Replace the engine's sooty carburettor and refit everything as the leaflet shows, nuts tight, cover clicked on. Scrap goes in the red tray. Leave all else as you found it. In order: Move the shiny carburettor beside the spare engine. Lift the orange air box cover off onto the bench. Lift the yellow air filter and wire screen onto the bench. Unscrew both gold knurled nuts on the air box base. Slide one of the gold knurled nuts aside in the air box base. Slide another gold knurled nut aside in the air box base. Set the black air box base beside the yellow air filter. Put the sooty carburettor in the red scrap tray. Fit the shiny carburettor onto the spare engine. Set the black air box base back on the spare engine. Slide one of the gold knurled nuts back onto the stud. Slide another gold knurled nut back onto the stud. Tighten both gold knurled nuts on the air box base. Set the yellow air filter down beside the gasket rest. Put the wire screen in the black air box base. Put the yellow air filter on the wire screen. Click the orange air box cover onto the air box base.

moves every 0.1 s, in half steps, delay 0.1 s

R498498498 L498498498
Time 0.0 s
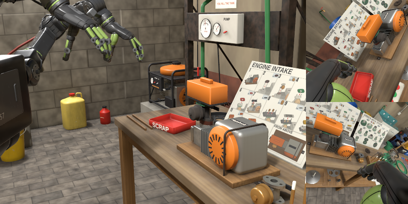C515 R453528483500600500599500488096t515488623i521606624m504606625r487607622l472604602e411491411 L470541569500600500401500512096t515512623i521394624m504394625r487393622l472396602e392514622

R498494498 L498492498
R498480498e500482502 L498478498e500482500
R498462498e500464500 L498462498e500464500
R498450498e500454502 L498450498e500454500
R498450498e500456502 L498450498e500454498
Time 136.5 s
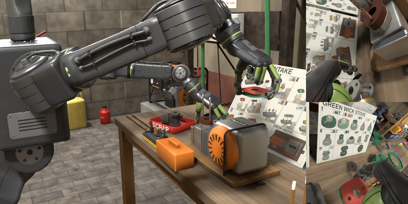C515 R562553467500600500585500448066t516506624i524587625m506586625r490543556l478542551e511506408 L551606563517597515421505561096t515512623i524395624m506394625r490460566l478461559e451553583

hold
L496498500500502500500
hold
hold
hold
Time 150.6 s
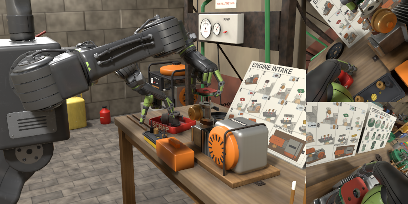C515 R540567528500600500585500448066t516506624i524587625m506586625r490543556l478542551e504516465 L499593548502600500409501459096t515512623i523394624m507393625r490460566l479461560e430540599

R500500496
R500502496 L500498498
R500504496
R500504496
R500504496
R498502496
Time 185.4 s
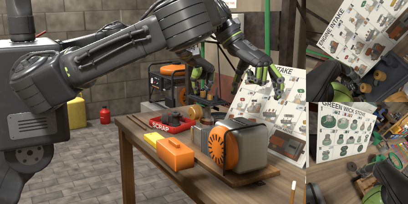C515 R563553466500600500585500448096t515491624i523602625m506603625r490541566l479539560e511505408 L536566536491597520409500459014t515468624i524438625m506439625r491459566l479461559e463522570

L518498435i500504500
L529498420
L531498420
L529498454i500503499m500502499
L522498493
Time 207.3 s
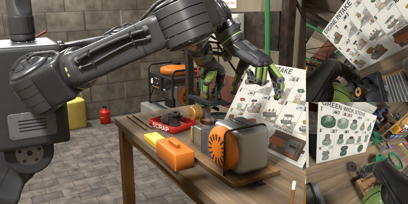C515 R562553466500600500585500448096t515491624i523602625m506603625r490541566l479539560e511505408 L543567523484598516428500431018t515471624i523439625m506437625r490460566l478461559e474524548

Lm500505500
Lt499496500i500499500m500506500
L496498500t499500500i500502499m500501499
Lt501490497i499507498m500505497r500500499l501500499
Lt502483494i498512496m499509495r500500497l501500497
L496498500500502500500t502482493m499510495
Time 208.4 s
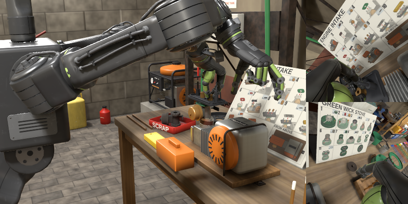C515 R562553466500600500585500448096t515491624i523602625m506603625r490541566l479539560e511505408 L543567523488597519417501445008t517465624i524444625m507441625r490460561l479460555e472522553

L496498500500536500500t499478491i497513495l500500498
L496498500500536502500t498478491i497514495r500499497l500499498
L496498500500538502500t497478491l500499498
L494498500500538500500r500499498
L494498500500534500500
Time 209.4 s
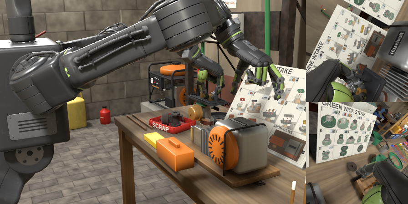C515 R562553466500600500585500448096t515491624i523602625m506603625r490541566l479539560e511505408 L543566523500597523400500499006t520464623i524445626m505442625r490457556l478458551e466524567

L496498502500512500500
L496498500500512500500
L498498502500512500500t500479491i497512495m500512494
L500506508502512500500t502482492i498506497r499500500
L502504500500496500500t505490496
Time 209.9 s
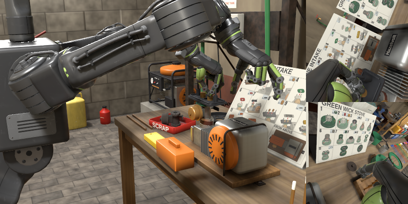C515 R562553466500600500585500448096t515491624i523602625m506603625r490541566l478539560e511505408 L542565522503597522400501510000t513451618i522456622m505447622r490457556l478458551e464524570

Lt502496499
L500500496m500502500
Lt502498499
Lt503497499
Lt500519508i503487505m500488507r500503510l501503509
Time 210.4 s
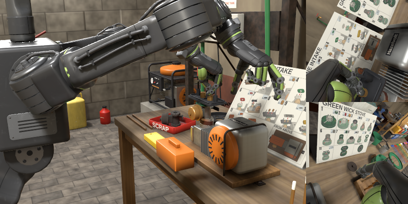C515 R562553466500600500585500448096t515491624i523602625m506603625r490541566l479539560e511505408 L542565522502598522400500507000t515442616i521457620m505457618r490457556l478458551e464524569

Lt499520509i503486505m500487507
Lt499530508i504476505m500477506
Lt499539504i503466503m501471502
L498506500t501551501i502457501m501467501
Lt501533498i499474499m501471500
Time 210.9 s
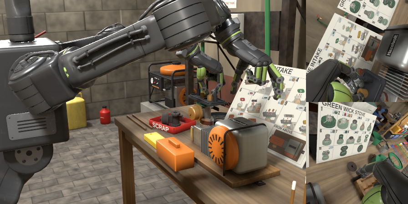C515 R562553466500600500585500448096t515491624i523602625m506603625r490541566l479539560e511506408 L542565522502598522400500508020t513470625i525434625m505436624r490460566l478461559e465524569

L496484502t501512499i499490500m501487500
L494464502t500498500i499501500m500497499
L496448500t500495501m500501500
L498440500
L498450504498496500500t501498500i499501500m501501500
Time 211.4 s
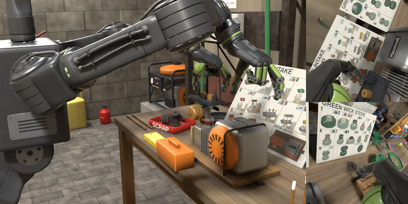C515 R562553466500600500585500448096t515491624i523602625m506603625r490541566l479539560e511505408 L542559522502597522400501508072t514497624i525410625m506410625r490460566l478461560e464522568

L498470506494488500500
L495486510490480499500
L493490514488474499500e498496502
L493492518486468497500e496494504
L493494518486466497500
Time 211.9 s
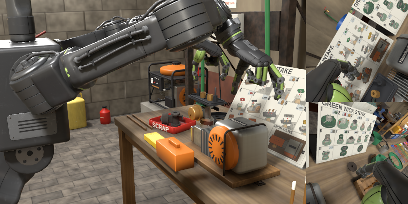C515 R562553466500600500585500448096t515491624i523602625m506603625r490541566l479539560e511505408 L542552523500599516400501494069t515495624i524411625m507411625r490460566l478461560e464518568

L493496518486468497500
L493496516486468495500
L493500514488472495500
L493500510490480495500
L494500508494488498500
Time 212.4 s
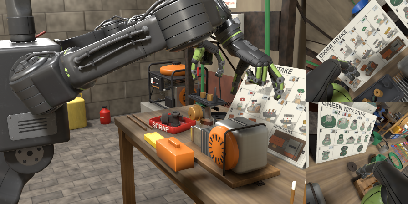C515 R562553466500600500585500448096t515491624i523602625m506603625r490541566l479539560e511505408 L541551527501600503407502464069t515495624i524411625m507411625r490460566l478461560e463519570

hold
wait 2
L498498500
hold
L498500500
hold
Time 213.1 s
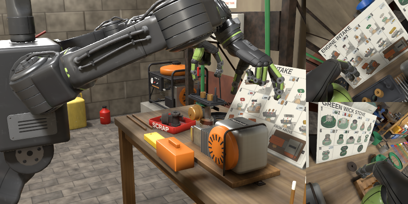C515 R562553466500600500585500448096t515491624i523602625m506603625r490541566l479539560e511505408 L540552528501600500409501459069t515495624i524411625m507411625r490460566l478461560e463519570

L498498500
hold
hold
L479496509
L461492518
L442490529
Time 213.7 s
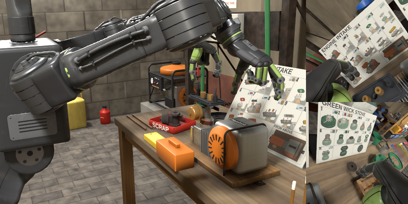C515 R563553466500600500585500448096t515491624i523602625m506603625r490541566l479539560e511505408 L538551529501600501409502460069t515495624i524411625m507411625r490460566l478461560e462519571

L426492536e455494551
L417500541
L415512541498498502500
L418530539
L424546536500500504500
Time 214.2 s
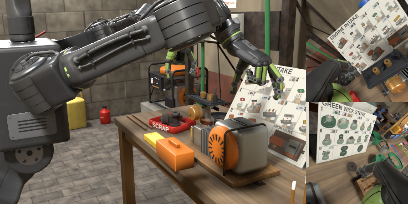C515 R562553466500600500585500448096t515491624i523602625m506603625r490541566l479539560e511505408 L518553539502600500409502459069t515495624i524411625m507411625r490460566l478461560e449520586

L434562530
L444574525
L455584519e458542530
L465588514e467542522
L475590509e477542515
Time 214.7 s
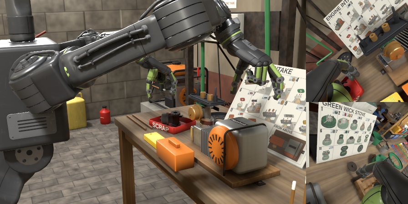C515 R562553466500600500585500448096t515491624i523602625m506603625r490541566l479539560e511505408 L503572546501600501409501459069t515495624i524411625m507411625r490460566l478461560e435530596

L482592507498502502500
L488586503
L492576502500500500500
L494560500
L496542498
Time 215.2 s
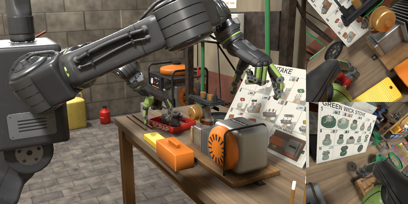C515 R562553466500600500585500448096t515491624i523602625m506603625r490541566l479539560e511505408 L499596548500600500409500459069t515495624i524411625m507411625r490460566l478461560e430542599

L498520498
hold
L498498500
hold
L498502500
L496518500e502504498
L494536498e500510500
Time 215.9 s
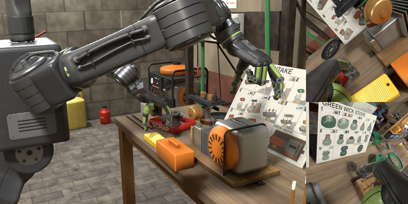C515 R562553466500600500585500448096t515491624i523602625m506603625r490541566l479539560e511505408 L499601548500600500409500459069t515495624i524411625m507411625r490460566l478461560e430545598

L494542498
L496540498
L498532500
L498522500
L498510500
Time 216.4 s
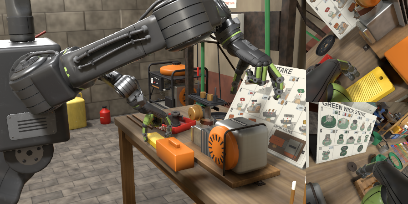C515 R562553466500600500585500448096t515491624i523602625m506603625r490541566l479539560e511505408 L499611548500600500409500459069t515495624i524411625m507411625r490460566l478461560e430550598

L498502500
hold
hold
Lt500495500i500506500m500505500
hold
Lt500495500i500506500m500505500
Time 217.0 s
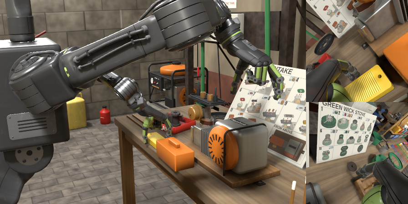C515 R562553466500600500585500448096t515491624i523602625m506603625r490541566l479539560e511505408 L498613548500600500409500459067t515494624i524412625m507412625r490460566l478461560e430551597

Lt500495500i500506500m500505500
Lt500495500i500506500m500505500
L498498498t500496500i500505500m500505500
Lt500501500i500500501m500505500
Lt500501500i500499500m500505500
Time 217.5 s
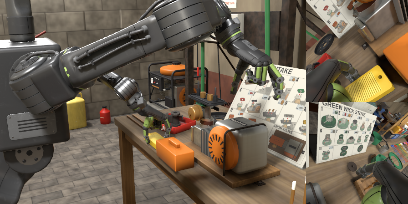C515 R562553466500600500585500448096t515491624i523602625m506603625r490541566l479539560e511505408 L499613548500600500409500459052t515488624i524421625m507420625r490460566l478461560e430551597

Lt500497500i500502500m500501500
Lt501488499i500505499m500502499r500499498l501499498
Lt501481498i499508499m499505499r500500497
Lt501481497i499508499m499507498l501499497
L498494500i499510499m500509498r500500497
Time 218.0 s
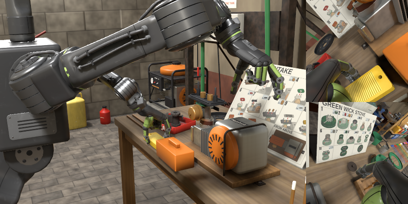C515 R562553466500600500585500448096t515491624i523602625m506603625r490541566l479539560e511505408 L498613548500600500409500459050t515486624i524422625m507422625r490460564l479461558e430551597

L498482500r500500497l500500498
L500464500i499511499l500500498
L500444500r500500497l500500498
L498430500
L498418500r500499497l500499498e502458504
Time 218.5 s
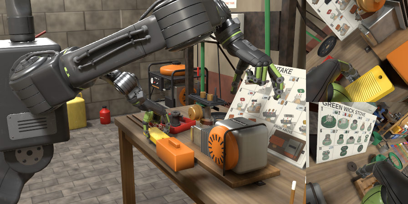C515 R562553466500600500585500448096t515491624i523602625m506603625r490541566l479539560e511505408 L499606548500600500409500459049t515486624i524422626m507422625r490460560l479460555e430548598

L500412498e504450504
L500424498
L498446500r500499498l500499498
L498472500
hold
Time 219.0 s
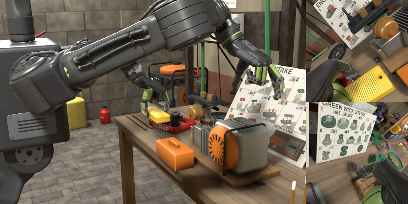C515 R562553466500600500585500448096t515491624i523602625m506603625r490541566l479539560e511506408 L498586548500600500409500459049t515486624i524422626m507422625r490459557l478459552e430537599

Lr500498499
hold
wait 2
L498486498
L500472498
L502462498
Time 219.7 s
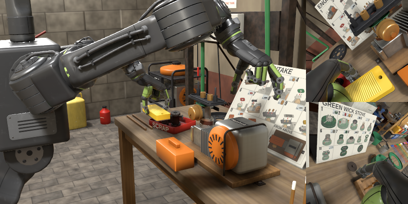C515 R562553466500600500585500448096t515491624i523602625m506603625r490541566l479539560e511505408 L498584548500600500409500459049t515486624i524422626m507422625r490457556l478458551e430537599

L504454498
L510444495
L517438491
L523438487
L529440484e533464478
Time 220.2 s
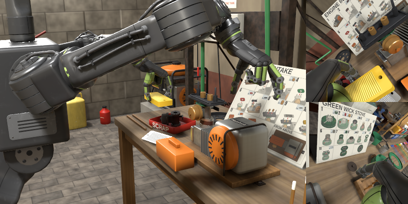C515 R562553466500600500585500448096t515491624i523602625m506603625r490541566l479539560e511505408 L501571547500600500409500459049t515486624i524422626m507422625r490457556l478458551e433531598

L537444480
L543450478
L547458477502502498500
L552464475
L554468473
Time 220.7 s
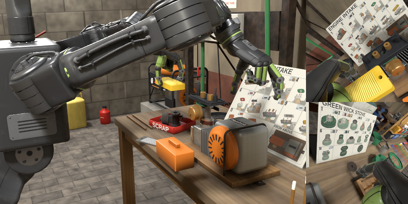C515 R562553466500600500585500448096t515491624i523602625m506603625r490541566l479539560e511506408 L512558541500600500408500460049t515486624i524422626m507422625r490457556l478458551e443523591

L556472473
L558478473
L558482471500502498500
L556488473
L552492475
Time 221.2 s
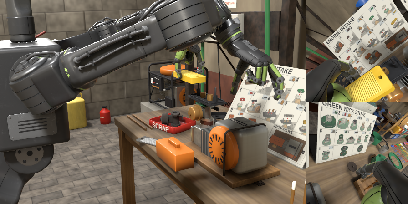C515 R562553466500600500585500448096t515491624i523602625m506603625r490541566l479539560e511506408 L529551534500600500408500461049t515486624i524422626m507422625r490457556l478458551e455519580

L545496479500502498500e528494464
L535498482
L521504489
L508510496
L500506500
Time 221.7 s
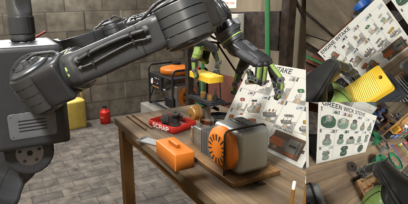C515 R562553466500600500585500448096t515491624i523603625m506603625r490541566l479539560e511505408 L540551528500600500407500462049t515486624i524422626m507422625r490457556l478458551e462519571

hold
hold
hold
L485496519
L472494538
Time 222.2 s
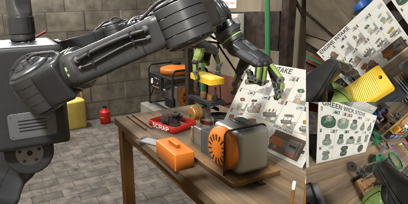C515 R562553466500600500585500448096t515491624i523602625m506603625r490541566l479539560e511505408 L540552529501600500407501462049t515486624i524422626m507422625r490457556l478458551e462519571

L457494558
L446494571
L441496581500498502500e438504563
L439500583e432506560
L439502583e427510558
